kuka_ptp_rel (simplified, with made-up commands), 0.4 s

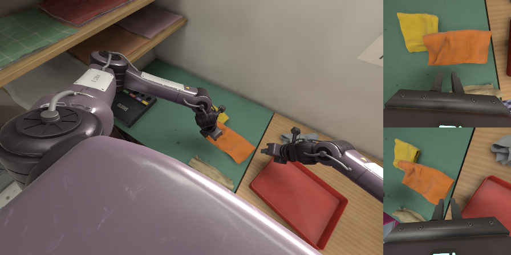R joints 69 38 -101 85 -40 -7 -71, 523 -92 135, 19 37 -91, 40 -87 -27, 16. L joints 64 47 -98 103 -50 -31 -61, 460 159 135, 27 -9 -96, -26 -97 2, 20. Torso joints 913. Base. Head 35 59. Camera 112 39 807, 41 29 -86, 57 -82 0

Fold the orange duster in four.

R: PTP_REL {A1 2.67, A2 -0.84, A3 -2.76, A4 -4.13, A5 1.60, A6 7.85, A7 -15.84}
L: PTP_REL {A1 -0.27, A2 -7.41, A3 2.90, A4 -2.67, A5 -9.75, A6 -2.55, A7 15.65}
